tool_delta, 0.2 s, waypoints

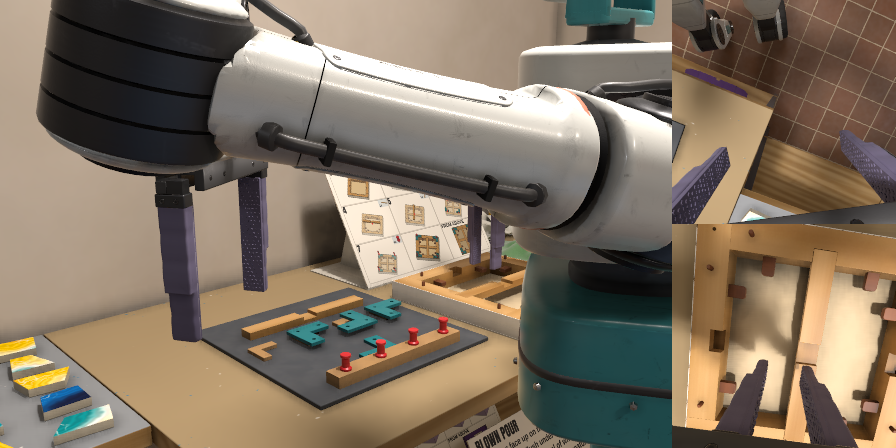R 285 379 1293, 0 100 0, 65 0 -76, 38. L -111 217 621, 0 100 0, -32 0 -95, 128. Base. Camera 458, 0 23 97, 100 2 0

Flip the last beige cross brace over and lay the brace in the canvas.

R452478500500500501500 L500500500 B500500500
